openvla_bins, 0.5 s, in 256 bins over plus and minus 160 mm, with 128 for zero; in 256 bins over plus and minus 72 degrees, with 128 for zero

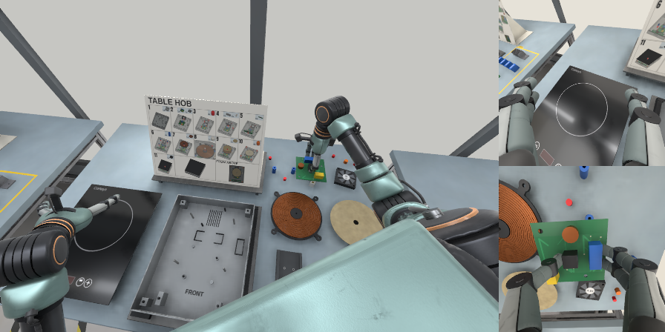R 234 -13 736, 0 62 79, 14 -78 61, 51, tips 0 -34 145, 12 34 147, -12 34 147. L -444 100 517, -42 -19 89, 91 -12 40, 126, tips 0 75 145, 12 -74 147, -12 -74 147. Base. Head -22 52. Camera 1537, 0 -61 -79

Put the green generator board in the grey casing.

128 128 128 128 128 128 73 128 128 128 128 128 128 128 128 128 128 128 128 128 128 128 255 128 128 128 128 128 128 128 128 128 106 154 130 128 128
